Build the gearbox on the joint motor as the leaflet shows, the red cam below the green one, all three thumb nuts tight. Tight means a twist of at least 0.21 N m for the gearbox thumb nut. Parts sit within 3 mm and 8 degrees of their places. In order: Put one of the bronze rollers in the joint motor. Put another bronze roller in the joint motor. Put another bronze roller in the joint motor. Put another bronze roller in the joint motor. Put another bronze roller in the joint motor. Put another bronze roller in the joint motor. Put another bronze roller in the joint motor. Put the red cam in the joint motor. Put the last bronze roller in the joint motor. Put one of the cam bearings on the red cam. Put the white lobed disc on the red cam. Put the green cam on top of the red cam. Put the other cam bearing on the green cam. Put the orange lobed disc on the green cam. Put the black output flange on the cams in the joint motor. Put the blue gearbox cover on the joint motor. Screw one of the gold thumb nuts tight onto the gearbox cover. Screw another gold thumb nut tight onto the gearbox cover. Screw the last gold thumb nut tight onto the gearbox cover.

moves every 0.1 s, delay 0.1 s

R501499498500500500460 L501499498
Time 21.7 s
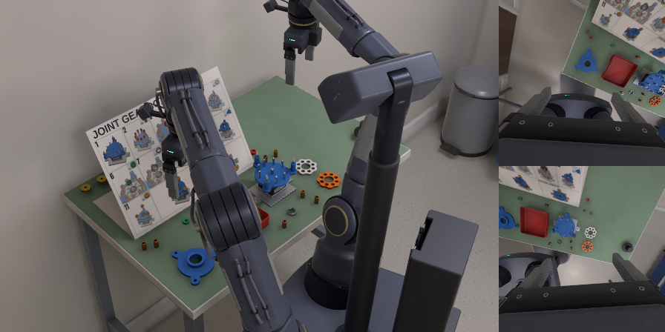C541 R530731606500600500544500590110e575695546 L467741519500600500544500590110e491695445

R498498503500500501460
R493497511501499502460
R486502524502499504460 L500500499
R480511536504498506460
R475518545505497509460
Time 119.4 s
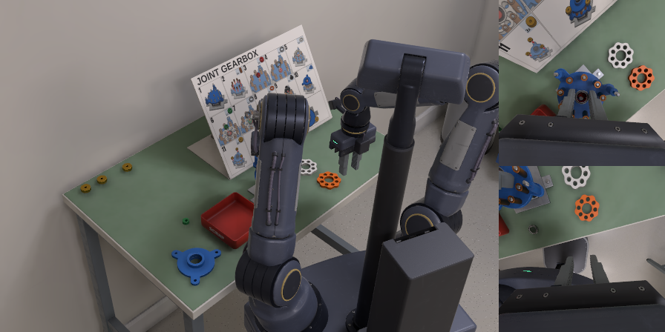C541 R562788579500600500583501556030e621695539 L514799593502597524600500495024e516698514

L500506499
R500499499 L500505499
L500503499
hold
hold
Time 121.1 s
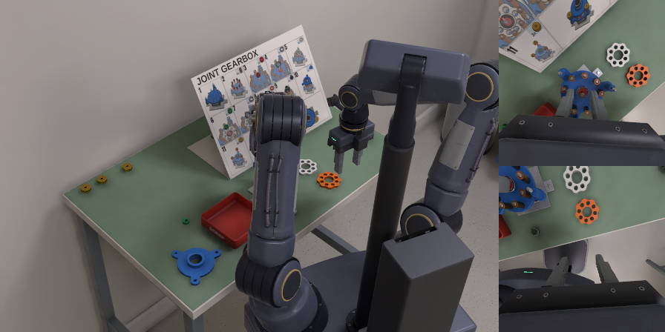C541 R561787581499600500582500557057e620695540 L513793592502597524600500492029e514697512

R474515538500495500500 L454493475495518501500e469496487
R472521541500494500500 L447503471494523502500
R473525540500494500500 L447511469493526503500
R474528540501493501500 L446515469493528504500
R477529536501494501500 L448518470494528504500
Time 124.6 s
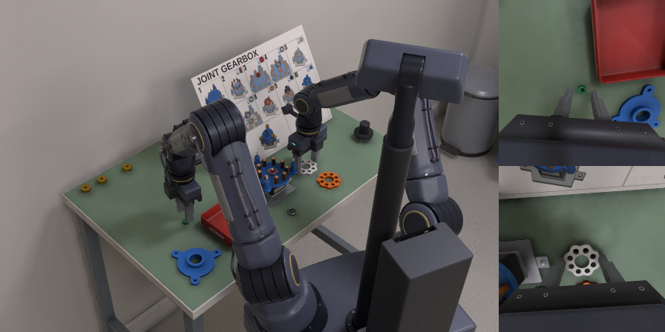C541 R538817615500600500572500570062e587712575 L457811562500600500554500416033e484700510

R498476500
R493461500
R486451498
R474449494
R465456489
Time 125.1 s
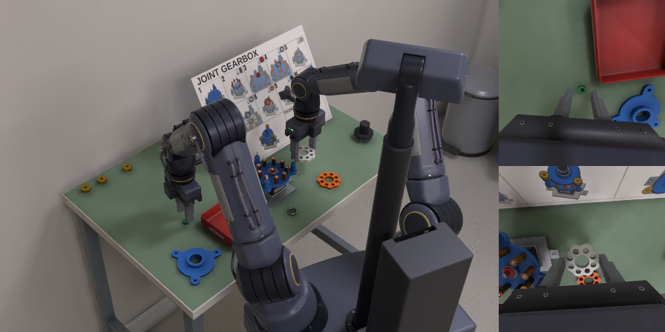C541 R535802615500600500572500570062e589708570 L457811562500600500554500416033e484700510

R460468479
R461481468
R469495458e488497490
R480507456
R491515468
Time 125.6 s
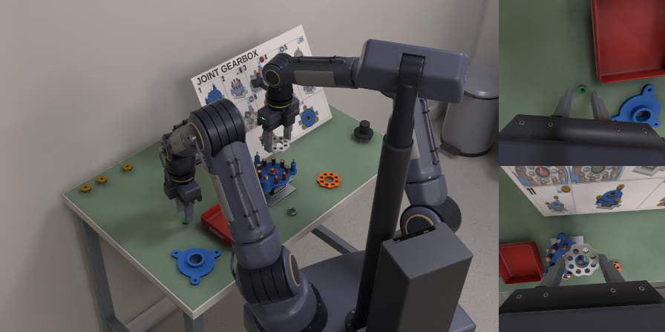C541 R516788601501600500572500570062e581706564 L457811562500600500554500416033e484700510

R497518481
R501513493
hold
hold
hold
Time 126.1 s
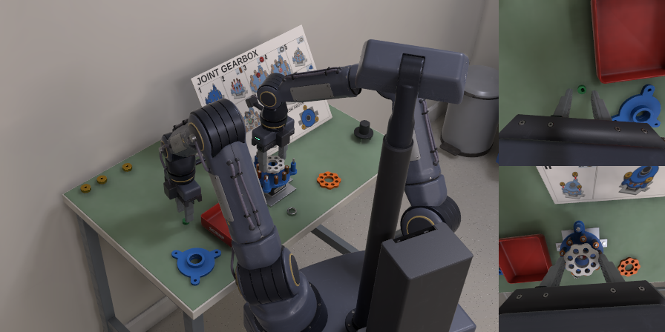C541 R514794592500600500572500570062e580705563 L457811562500600500554500416033e484700510

hold
hold
hold
R502499500
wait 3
R500501499 L501503499
R500503499 L501506499
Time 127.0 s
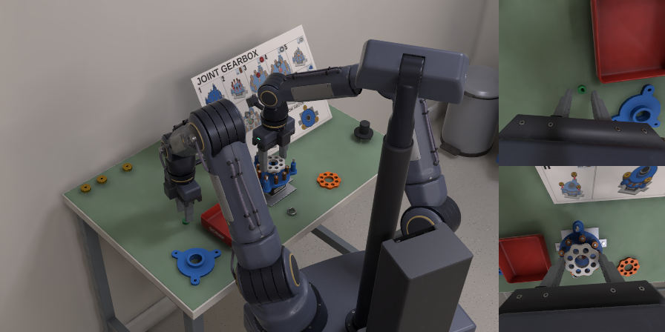C541 R514794592500600500572500570062e580705563 L457811562500600500554500416033e484700510

R501504499 L501509499
R501503499 L501509499
R501502499 L501508500
R501502499 L500506500
L500504499
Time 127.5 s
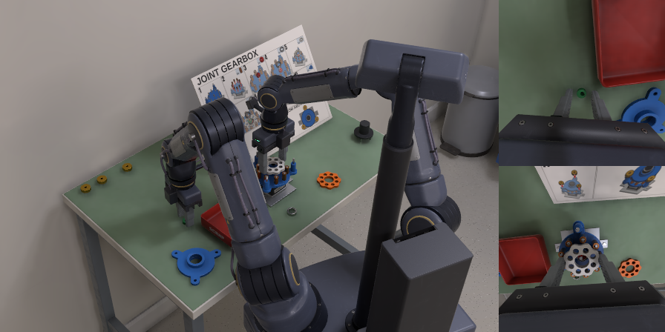C541 R514796592500600500572500570062e580705563 L457816562500600500554500416033e483701513

L501502499
L501501500
hold
hold
hold
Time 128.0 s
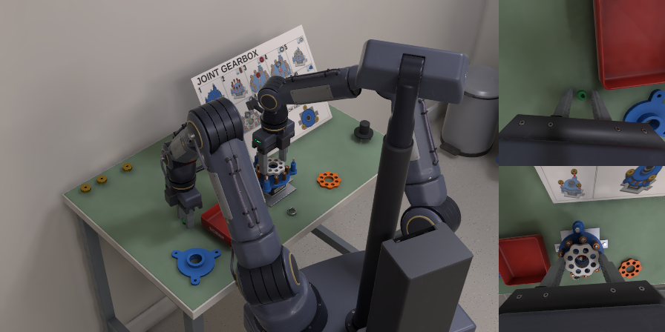C541 R514796592500600500572500570062e580706563 L457818562500600500554500416033e483702514

R501499499501500501510
R501499499501500501505
R501499499500500500500
hold
hold
hold
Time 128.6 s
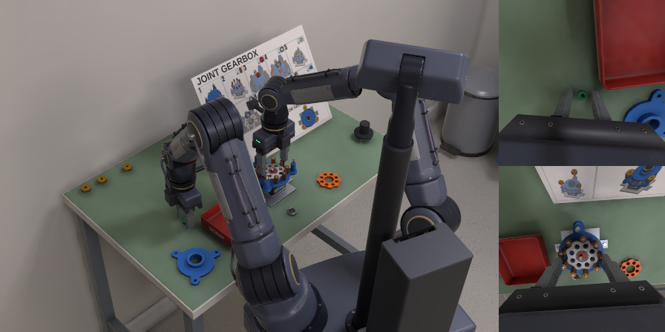C541 R514796592500600500572500570072e580705563 L457817562500600500554500416033e483702514

L501499499
hold
R501499500
R501497500
hold
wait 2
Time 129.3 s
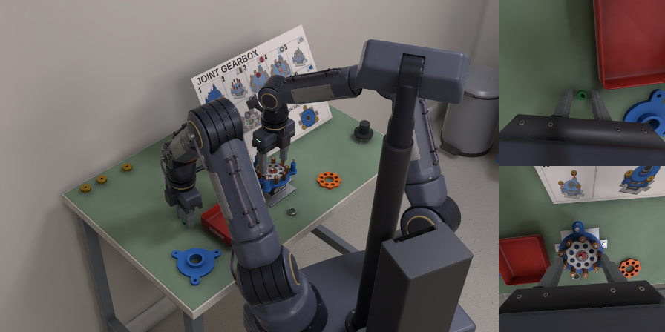C541 R514796592500600500572500570067e580705563 L457817562500600500554500416033e483702514

R501499499 L501499499501500500467
hold
L500499499500500500500
hold
hold
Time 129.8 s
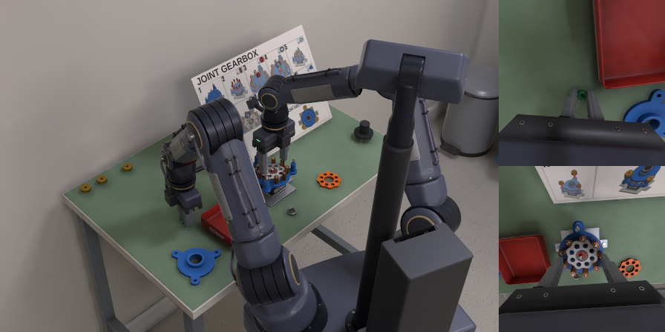C541 R514796592500600500572500570067e580705563 L457817561500600500554500416017e483702513

hold
R502494499 L502494500500499500500
R505484498500501500500 L504485501500497500500
R516476494500503500500 L510475504500491500500
R532473489500505500500 L522466510500485500500
R547475486500507500500 L533463516500478500500
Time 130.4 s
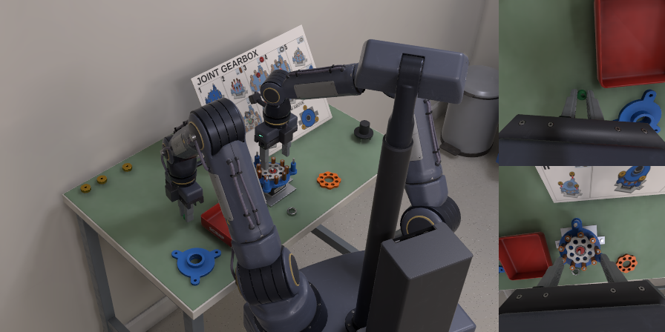C541 R517790591500600500573500568067e584703561 L459812562500600500559500419017e484700510

R555482484500509500500 L540466519500472500500
R559489483500510500500 L544471522500468500500e529495502
R558494482500510500500 L546475523500467500500
R559498482500510500500 L548478523500466500500
R560501482499510499500 L549481524500464500500
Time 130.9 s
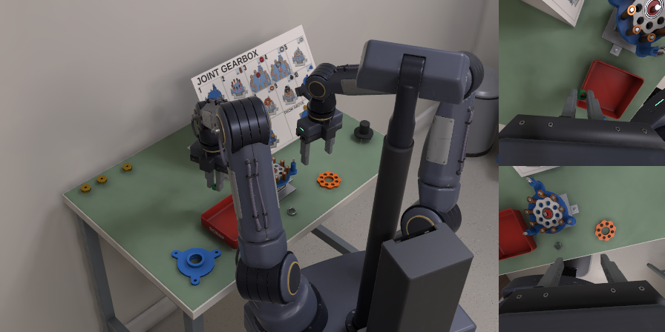C541 R545782584499600501583500556067e609695547 L479795573500600500591500458017e498696508

R557504482499509499500 L550485525500465499500
R553508484500508499500 L551490526500467499500e537507517
R541511487500506500500 L547498523500472500500e536510518
R529514491 L542507521500477500500e532512518
R515511495500502499500 L529514515501484499500e523511516
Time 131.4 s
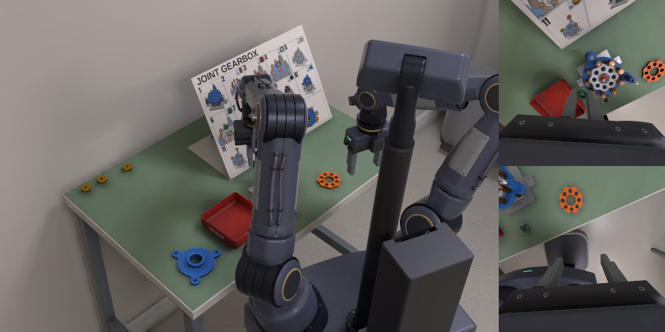C541 R573785576499600500590501543067e630696530 L505789587499600500598501517017e516699516

R505505497 L515518507501491499500e513508512
L505514501501496500500
L501507499500498500500
hold
L499500499
